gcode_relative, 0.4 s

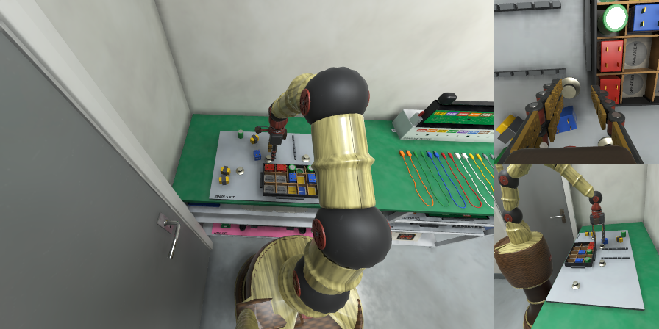R 598 -42 940, -1 -1 -100, -98 21 1, 43. Base. Camera 48 180 1736, 53 -9 -84, -16 -99 0

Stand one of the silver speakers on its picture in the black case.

G91 G1 X11.0 Y6.6 Z-0.3 A0.2 B0.1 C0.0 S42.7
